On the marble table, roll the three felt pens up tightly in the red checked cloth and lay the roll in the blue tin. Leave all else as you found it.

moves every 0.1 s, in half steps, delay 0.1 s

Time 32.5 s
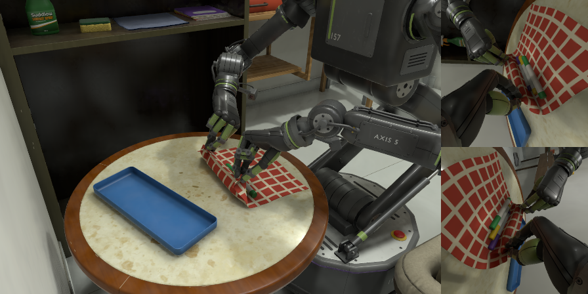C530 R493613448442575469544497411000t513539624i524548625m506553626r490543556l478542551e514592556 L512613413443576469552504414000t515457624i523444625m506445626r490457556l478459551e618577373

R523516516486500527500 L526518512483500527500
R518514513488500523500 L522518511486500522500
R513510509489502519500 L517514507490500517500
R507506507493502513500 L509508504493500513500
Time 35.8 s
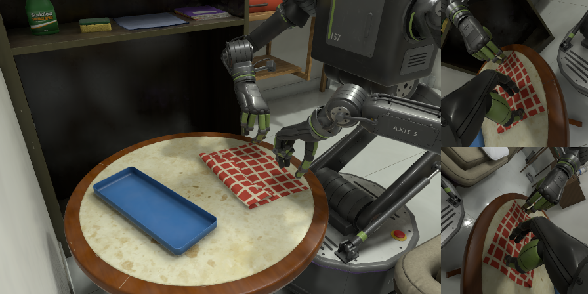C530 R520616466487599492547499412034t515523624i524571625m507572626r490540566l479539560e513589561 L541616426486599493549501413034t515478624i523428625m506428625r490460566l479460559e622570370

R520510510512498479500 L516508509511502478500
R511522505508498489500 L508522506507502487500
R505524504504500495500 L505524504
hold
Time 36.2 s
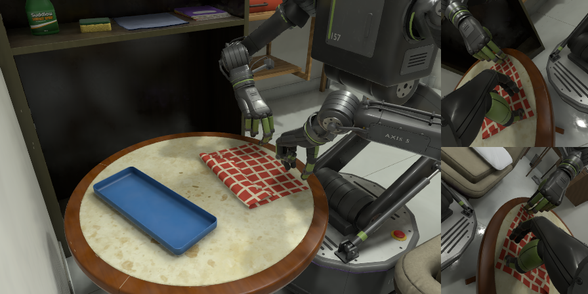C530 R524619468500600499548500412034t515523624i524571625m507572626r490540566l479539560e513590559 L545620428500600500547501412034t515478624i523428625m506428625r490460566l479460559e620571370

L500502500
hold
R500500500
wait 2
R499500502
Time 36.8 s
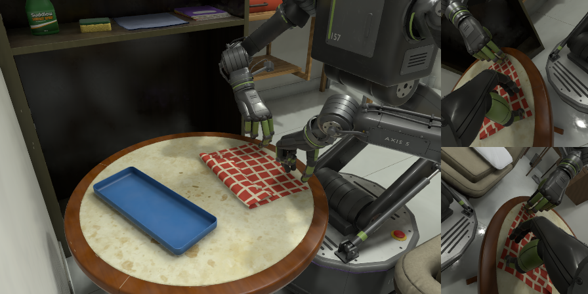C530 R524620468500600499548499412034t515523624i524571625m507572626r490540566l479539560e513590560 L545621428499600500547501412034t515478624i523428625m506428625r490460566l479460559e620572370

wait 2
R500498500
hold
R498500499
R492504501 L496504502
R486510502 L493510503
R488514503 L496514502
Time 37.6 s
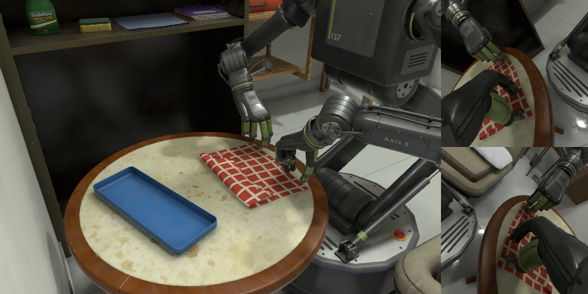C530 R523621468500600499548499412034t515523624i524571625m507572626r490540566l479539560e513590560 L544621428499600500547501412034t515478624i523428625m506428625r490460566l479460559e620572371

R494516501 L499514502
R500514500 L500512500
R500510500 L500508500
R500506500 L500506500
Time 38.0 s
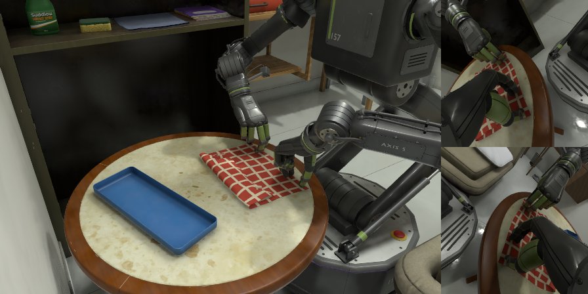C530 R521624468500600499548499412034t515523624i524571625m507572626r490540566l479539560e514591560 L544625428500600500547501412034t515478624i523428625m506428625r490460566l479460559e619574371

R502504501 L500506500
R502504501 L500506500
R500506500 L500506500
R500508500 Li501500500
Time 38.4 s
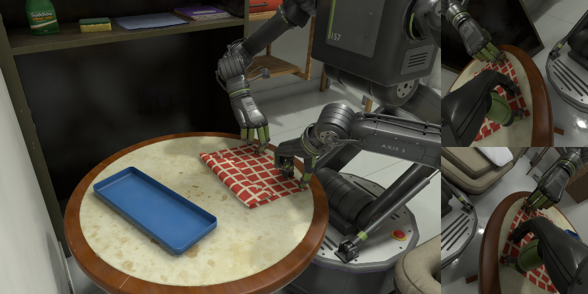C530 R521625468500600499548499412034t515523624i524571625m507572626r490540566l479539560e514591561 L544625428499600500547501412034t515478624i523429625m506429625r490460566l479460559e620574371

hold
R500506503
Rt500500501 L500504500
R500504500
Ri499500500 Lt500499501
hold
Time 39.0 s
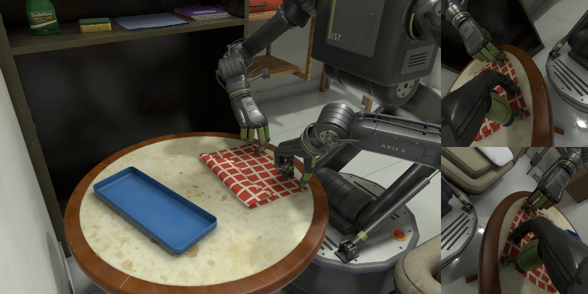C530 R521625468500600500548500412034t515523624i524571625m507572625r490540566l479539560e514591560 L544625428499600500548501412034t515478624i524429625m506429625r490460566l479460559e619574372

Li500499501
Rt500506500i500495500m500495500 Lt500493500i500504501m500505500
R500506500 L499506502i500505500
R501506498t500506500i501495500m500494500 Lt500493500i500507500m500505500
R502506497t500506500i500495500m500494500 L500506503t500494500i499507500m500505500
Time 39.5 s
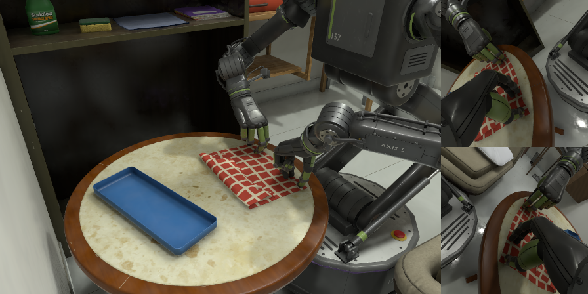C530 R521625468499600500548500412028t515525625i523568625m507568626r490540566l479539560e514591560 L544625428499600500547501412027t515474625i524431626m506432625r490460566l479460559e619574372

R502506497t500506500i500495500m500494500 L499506504t500494500i499507500m500505500
R502506497t500506500i500495500m500494500 L498506503500500497500t500493499i500507499m500505500
R502506497t500506500i500495500m500494500 L499506502t500493499i500507499m500505500
R502506497t500507500i500495500m500494500 L499506502t500494500i500506500m500505500
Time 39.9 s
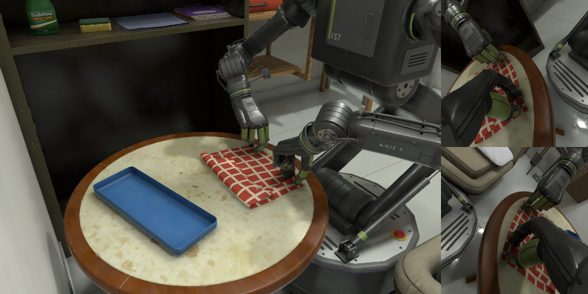C530 R522625467500600500548500412016t515531625i524562626m507561626r490540566l479539560e514591559 L543625429500600500547500412014t515467625i524440626m506438625r490460566l479460559e618574372

R502506497501500498500t501507500i500494500m500494500 L500504503i500505500m500505500
Rt501507500i500494500m500494500 L500504503t501496500i500505500m500505500
Rt501507499i500494499m500494499 Lt501494500i500506500m500505500
Rt501508499i500494499m500494499 L500506500t501493500i500506500m500506500
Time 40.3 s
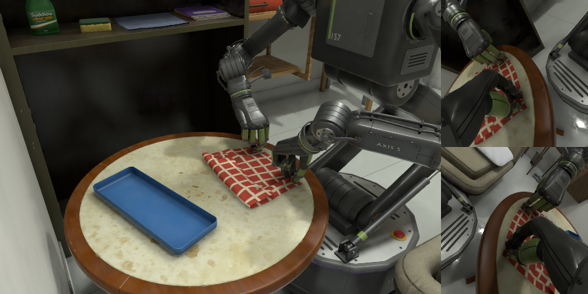C530 R522625466500600500548500412002t514538625i524555626m507553626r490540566l479539560e514592559 L543625430500600500548500412002t514462625i524446626m506444626r490460566l479460559e618575372

Ri500495499 Lt501496499i500506498m500506499
Rt500501499i500495499 Lt500498498m500507499
Rt501505498i499499499 Lt501490497i498504499m500504498
Rt501511496i498497498m499494497r500500499l500500499 Lt501484495i498505498m499505496r500500498l500500499
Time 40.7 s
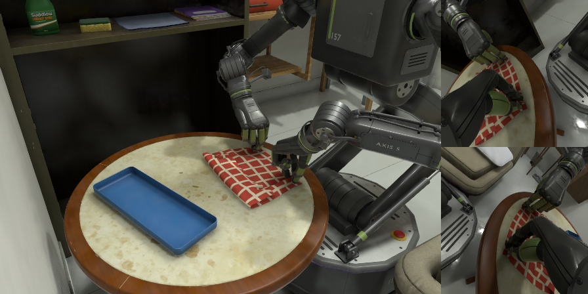C530 R522625466500600500548500412000t515540625i525551626m507550626r490540566l479539560e514592559 L543625430500600500548500412000t514463626i525451625m506449626r490460566l479460559e617575372

Rt502516495i497495498m498492496r500500497l500500497 Lt502478493i497507497m499507495r500500497l500500497
Rt502518494i498493498m498491496l501500497 Lt502479493r500500497
Rr500500497 Lr500500497l501499498
Rr500500497l501501497 Lr500500497l501499498
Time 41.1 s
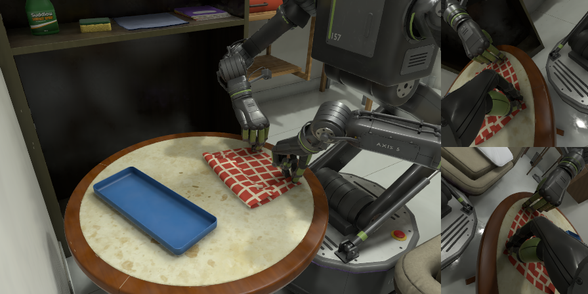C530 R522625466500600500548500412000t514542625i523551625m506548626r490540564l479539557e514592559 L543625430500600500548500412000t514461625i524450626m506448626r490460563l479460557e618575372

Ri498493497m500493496 Lr500500497l501499498
Rr500500497l500500498 Lr500500497l500500498
R499502502r500500497l500500498 L500504500r500499497l500500498
R497490500l500500498 L500490500l500500498
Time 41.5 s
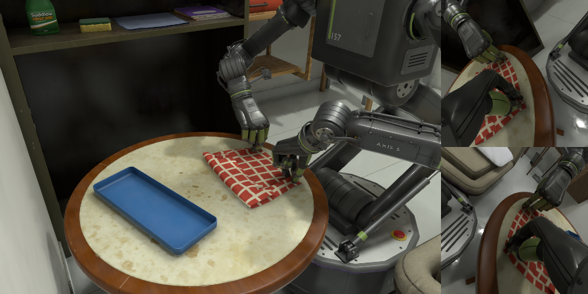C530 R522625466500600500548500412000t516545624i524550625m507547625r490540561l479540554e514592559 L543625430500600500548500412000t514460625i524450626m506448626r490460560l479459554e618575372

R497476498r500501497l500501498 L497476500r500499498l500499498
R497468498 L496470499
R498472499l500501499 L497472500r499499499l500499499
R500484500r500501499l500501499 L499482502r499499499
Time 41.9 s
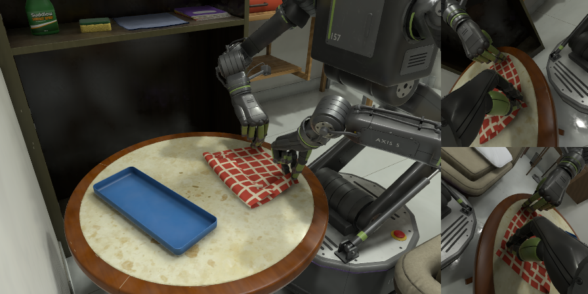C530 R522621466500600500548500412000t516545624i524551626m507547625r490541557l479540552e513591558 L542621429500600500548500412000t514460625i524450626m506448626r490459557l478459552e617574371

hold
Rt499501500i499498500m499502500r500501501l500500501 Lr500499499
R500500500r500500504l501499504
Rt499501500r500499506l501498505
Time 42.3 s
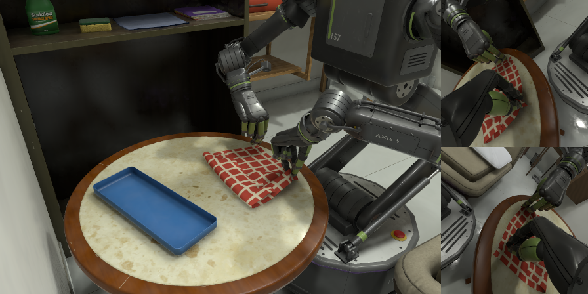C530 R522619466500600500548500412000t516545624i524552626m507547625r490542557l478541551e512590557 L542619430500600500547500412000t514460625i524450626m506448626r490458556l478458551e616573371

R498496499501500498500t499500500m500501500r500499505l501499505 L498496499
R494484498503502492500t499499500i499498499r500499504 L494486495503500492500
R485468494507506483500l500500502 L484470491509498484500
R464452481512512479500t500500499i500499499m500501500r500500502l500500502 L465450484511492478500
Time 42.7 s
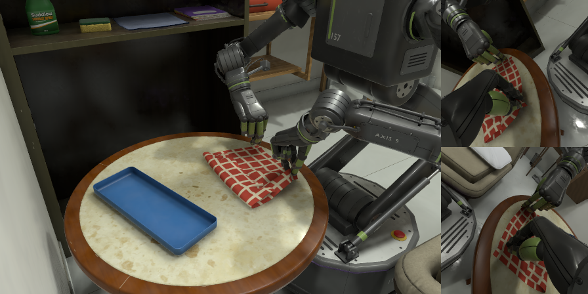C530 R521618466503600501547500412000t516544625i524552626m506549625r490541563l479540557e511590556 L542618429502600501548500412000t514460625i524450626m506448626r490457556l478458551e615573371

R447442471516516477500 L447440474512484474500
R439446466516518477500t500501499 L435444468510482473500
R437458467516518477500t500502499 L433456466509482474500
R439472468517518480500r500500499l500500499 L435468468506480475500
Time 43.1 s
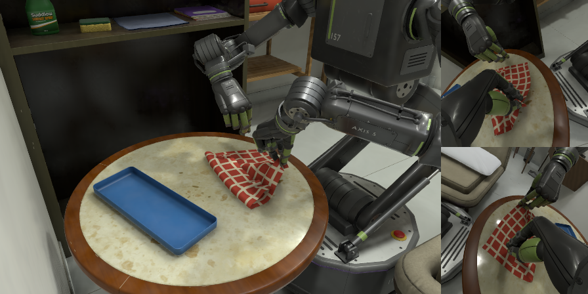C530 R512607460520597510537502407000t516543624i524550625m506549625r491541565l479540559e505584546 L532607424520597510555498417000t514460625i524450626m506448626r490457556l478458551e602570372

R440484467518520481500 L439482468504480474500
R443494469520520482500r500500498l500500498 L442494471504480474500
R445502470520520482500t499502499 L442502471504480474500
R445512470519520484500 L442512471502480474500
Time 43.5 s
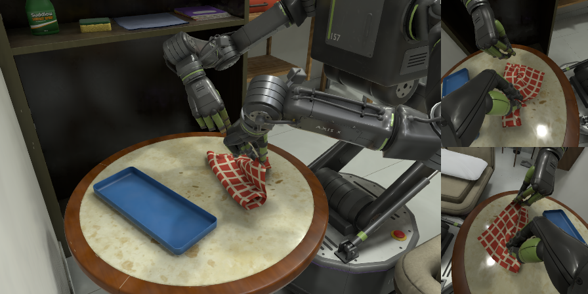C530 R499603454537591519524510404000t516543624i524550625m506549625r491541564l479540558e500578533 L519603418537591519566489425000t514460625i524450626m506448626r490457556l478458551e588567376

R447522471521520485500i501501500 L444520472499480474500
R452528475521518488500m499501500r499500499 L450526474498480476500
R456528478519516491500t499502499l500500499 L456530476497482480500
R467524484516514495500 L467526481496486485500
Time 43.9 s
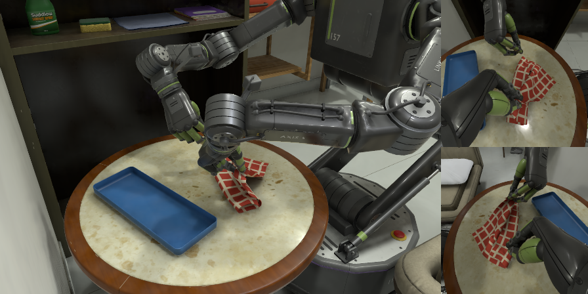C530 R488607447551582526512523403000t515543624i524549625m505549625r490540563l479540557e499572519 L507607412551582527572476435000t514460625i524450626m506448626r490457556l478458551e573564384

R478518489511510498500r500501499 L479516488497490490500
R490508497 L492506494
R497500500500502500500t499502499r500501499l501500499 L500502500498500499500
L502498501
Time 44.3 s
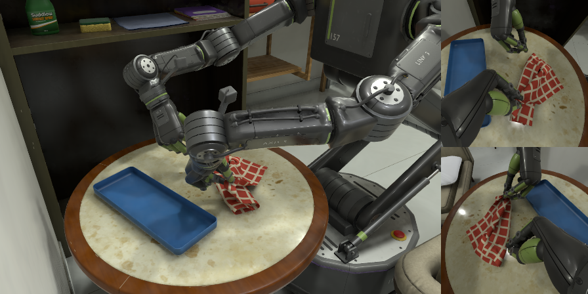C530 R483611445556578529506531405000t515543623i524549625m505549624r490541562l478540556e500568511 L502611409556577530575469441000t514460625i524450626m506448626r490457556l478458551e565562390

Rr500500499
hold
Ri501502500
R503498502
R503496502t499502499
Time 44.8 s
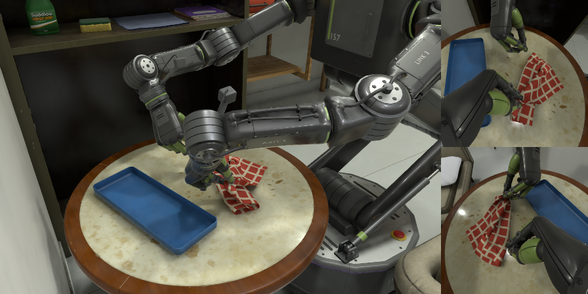C530 R483611445556578528506531405000t515543623i525549625m505549624r490541561l479540555e500568511 L502611409556577529574468441000t514460625i524450626m506448626r490457556l478458551e565562391

hold
hold
R503498502500500503500i502505501m500502501
R517496500499506509500t499499499i501505501m500504501 L503498502
R533496499495512516500t499489501i502513502m499513502r500500502l500500502 L506498505
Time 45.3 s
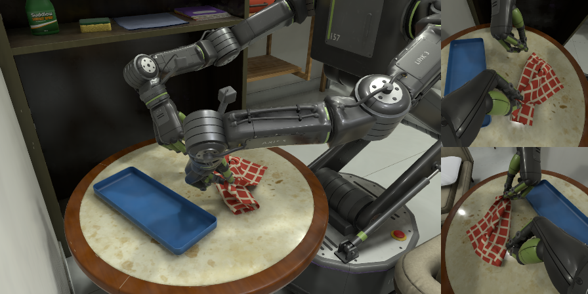C530 R483611445556578529506531405000t515543623i525549625m505549624r490541561l479540555e500568512 L502611409556577529574468441000t514460625i524450626m506448626r490457556l478458551e565562391

R546494498492516524500t499479501i501521501m499516501r500499505l500500504 L509498504
R554492497492518529500t500480501i501518501m501519501r500499505l500499504 L509498504
R560492496492520529500i500514498m502512500r500500502l500500502 L509498504
R561494495490520527500t500495500i499507499r500500501l500500501 L509498504
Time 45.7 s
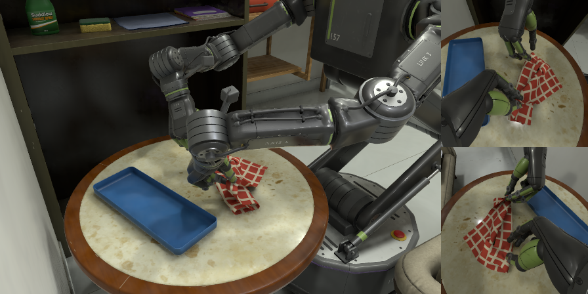C530 R491611444544588520490527404027t514525624i526566627m504566626r490540565l479539559e500576525 L503611409556578529574468441000t514460625i524450626m506448626r490457556l478458551e567563389

R561494495490518527500t500499500i499503499 L509498504
R560494496492518529500 L510498503
R560494496492518529500t501501500i499499499m500499499e508514516 L510498503
R558494495492518529500e508514506 L509498504
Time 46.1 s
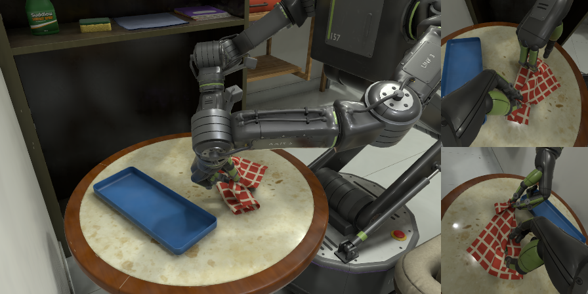C530 R503611442526596509471516406037t514520624i525573626m506573626r490540566l478539560e503582533 L505611410556577529574468441000t514460625i524450626m506448626r490457556l478458551e569564388

R558496495492520529500 L506498505e506494492
R556498494491518526500t500501500 L508498503e509494491
R549516491493514520500 L506496502e508500496
R540536489496508512500 L506498502
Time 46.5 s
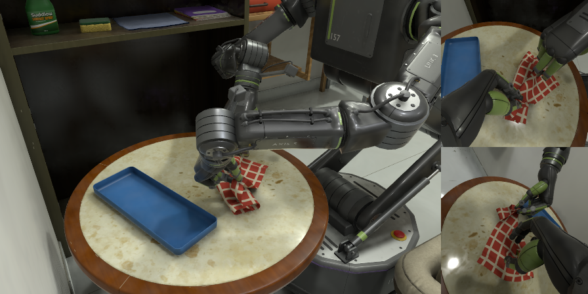C530 R515610441505600500456503410035t515521624i524572625m506571625r490540566l478539560e506586533 L507611411556578529574468441000t514460625i524450626m506448626r490457556l478458551e571563386

R530542489
R520536492
R511522495
R503508500
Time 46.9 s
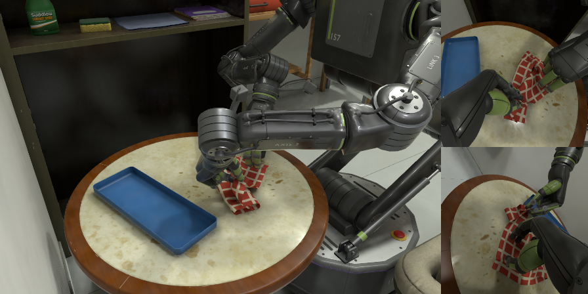C530 R521619438500600499453499412035t515522624i524572625m506571625r490540566l478539560e511591531 L507611411556577529574468441000t514460625i524450626m506448626r490457556l478458551e571564386

hold
hold
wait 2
R501500506
R502506514
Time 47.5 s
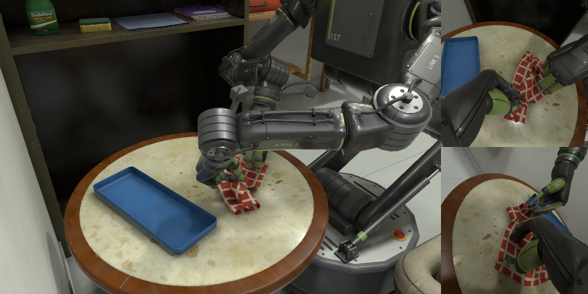C530 R522620438500600499453499412035t515522624i524572625m506571625r490540566l478539560e511592531 L507611411556577529574468441000t514460625i524450626m506448626r490457556l478458551e571564386

R501512516
R501516508
R502514501
R502512501
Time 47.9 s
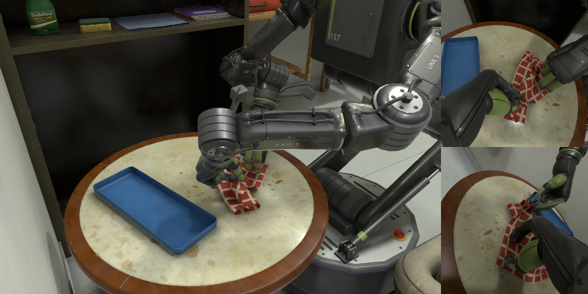C530 R522622440500600499453499412035t515522624i524572625m506571625r490540566l478539560e512593533 L507611411556577529574468441000t514460625i524450626m506448626r490457556l478458551e571564386

R502508501
R499504502
R499504502
R500504500
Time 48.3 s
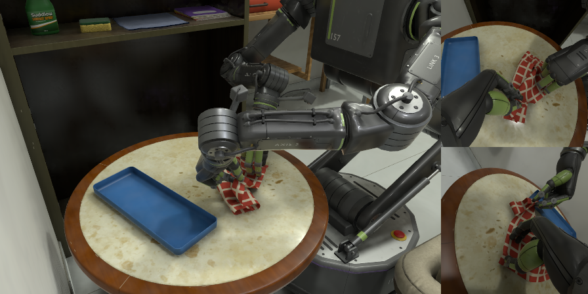C530 R522625440500600499453499411035t515522624i524572625m506571625r490540566l478539560e512594534 L507611411556577529574468441000t514460625i524450626m506448626r490457556l478458551e571564386

R502506501
R502506501
hold
Rt501505500i499497500m500498500r500500499l501500499
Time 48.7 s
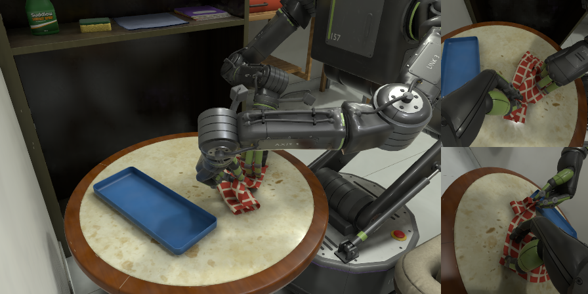C530 R522626440500600499453499411035t514522624i524572625m506571625r490540566l478539560e513594534 L507611411556577529574468441000t514460625i524450626m506448626r490457556l478458551e571564386

Rt502510499i499495499m500495499r500500497l501500497
Rt502513498i499494499m500494499
Rt501509498r500500497l501500497
Rt500502500i500498500r500500497
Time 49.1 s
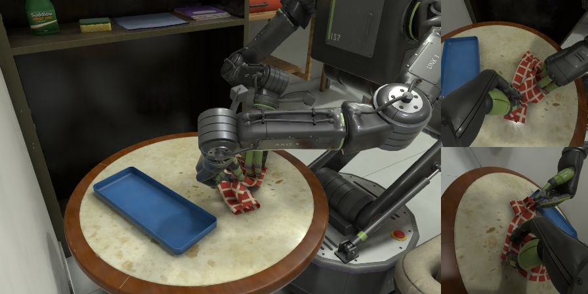C530 R522626440500600499454499411020t516532622i523566624m506566624r490540563l479539557e513594534 L507611411556577529574468441000t514460625i524450626m506448626r490457556l478458551e571564386

R500504503t500498501r500500497l500500498
Rt499496502i501501501m500501501l500500498
R500506503500502500500i500500501r500501499l500501499
Rm500500501r500501500l500501500
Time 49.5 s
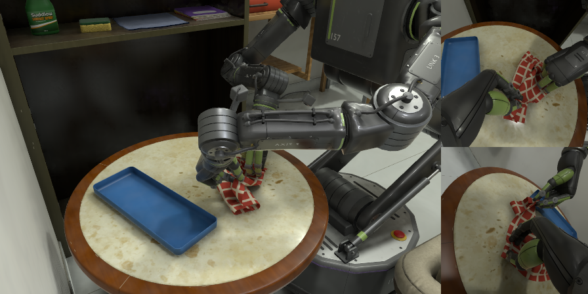C530 R522626440500600498453498412018t516533623i523565625m506566625r490540560l479539554e513594534 L507611411556577529574468441000t514460625i524450626m506448626r490457556l478458551e571564386

R502506504r500501502l500500502
Rm500499500
Ri501500500r500500502l500499502
Rr500500502l500500502
hold
Rt499496501
Rt500498501i500499500m500499500r500500501
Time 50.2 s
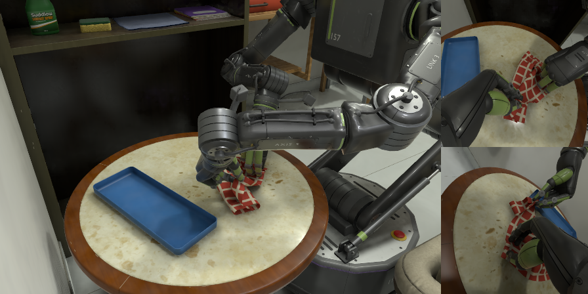C530 R522626440500600498453498412017t516533623i524565625m506565625r490541564l478540558e513594534 L507611411556577529574468441000t514460625i524450626m506448626r490457556l478458551e571564386

R502506501t500502499i499497499m500497499
R500506500t500507498i499495499m500494498r499500497l501500498
R498506499t501510497i499494498m500494498
Rl501501498
R500504500i500497500m500497500r500500497l500500498
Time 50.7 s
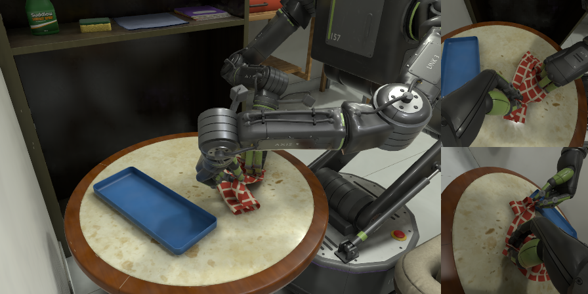C530 R521626439500600498453498412004t516540621i523559623m506559623r490541561l479540556e513594534 L507611411556577529574468441000t514460625i524450626m506448626r490457556l478458551e571564386

R500502497t500502500l500500498
R500502497503500500500t500502500i500498500m500498500r500501497l500500498
Rt500504499i500498500m500498499r500501497l500501498
Rt500505499m500498500l500501498
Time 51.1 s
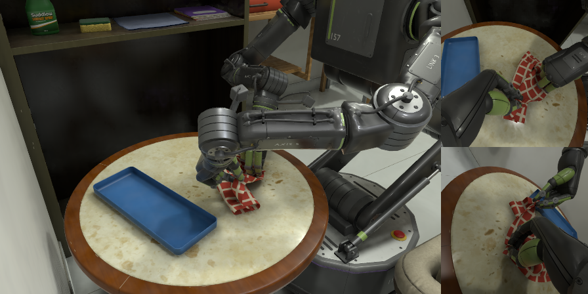C530 R521626439500600499453499412000t516541621i523556623m506556623r490541558l478540553e513594533 L507611411556577529574468441000t514460625i524450626m506448626r490457556l478458551e571564386

R500502500r500501498l500501498
Ri500498500m500498500
Rt500506498m500497499r500501499
R502504501i500497499
hold
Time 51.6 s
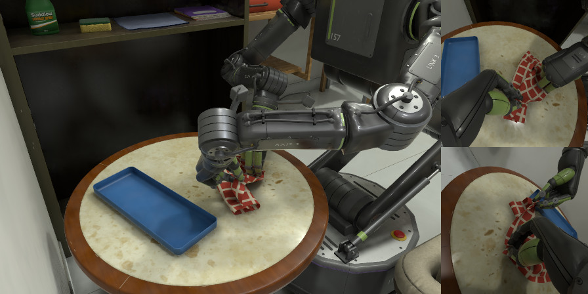C530 R521626439500600499453499412000t516541622i523555624m506555623r490542556l478541551e513594533 L507611411556577529574468441000t514460625i524450626m506448626r490457556l478458551e571564386

hold
hold
Ri499497500
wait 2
Rt501507498m500498499
Ri500497499
R500494503t501508498
R500480503m500497500
R500470500
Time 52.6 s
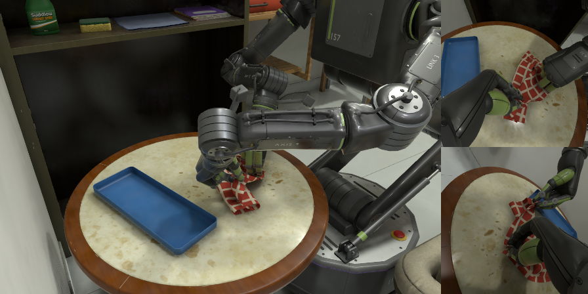C530 R521625439500600499453500412000t516542622i524555624m506554623r490543556l478541551e513594533 L507611411556577529574468441000t514460625i524450626m506448626r490457556l478458551e571564386

R501470498t501508497i499495499m500496499
R502480501
Ri499494498
Rt501509497m499496498
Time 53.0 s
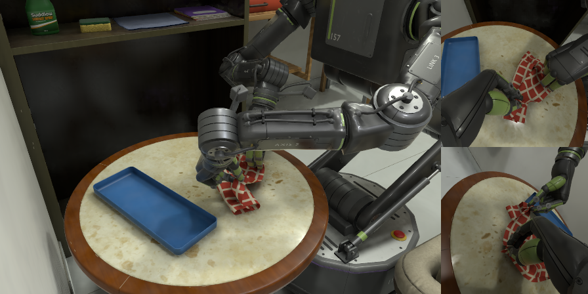C530 R521620438500600499453500412000t516542623i524555625m506554624r490543556l478541551e511592531 L507611411556577529574468441000t514460625i524450626m506448626r490457556l478458551e571564386

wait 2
R501496508500492500500 L508496506499502504500
R503494517500484500500 L519492511499508512500
R501492526500476500500 L528490515499512519500
R502492531500470500500 L533490519499514522500
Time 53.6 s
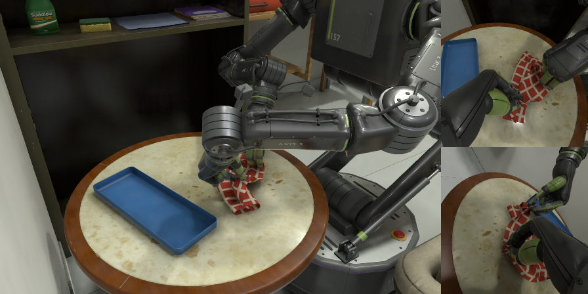C530 R521620440500600500458500409000t516542623i524555625m506553624r490543556l478541551e510591533 L509611412554580528574471439000t514460625i524450626m506448626r490457556l478458551e574565384

R504492535500466500500 L536490519500516524500
R504494535500466500500 L538488520500516524500
R503494534500466500500 L539490521498516523500
R503494534502468501500 L538492523498516523500
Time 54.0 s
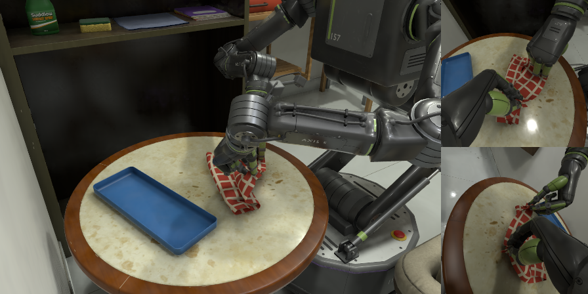C530 R522619447500600500481500402000t516542623i524555625m506553624r490543556l478541551e507587542 L516609415542588521571483431000t514460625i524450626m506448626r490457556l478458551e585568378

R502496531502470501500 L535496520498516520500
R503500530500472500500 L534502517497514518500
R502502528500474500500 L534508517497512515500
R502502528500474500500 L533510519497512515500
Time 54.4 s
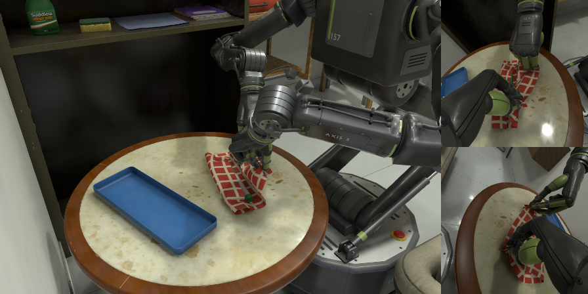C530 R522618454500600500504500400000t516542623i524555625m506553624r490543556l478541551e504582550 L523609419529595515564493424000t514460625i524450626m506447626r490457556l478458551e595570374

R502502528500474500500 L533508519495514516500
R502502528500474500500 L534508517495512516500
R503504527501476498500 L534512517494512515500
R503504527503478500500 L536514519495512514500e536498491
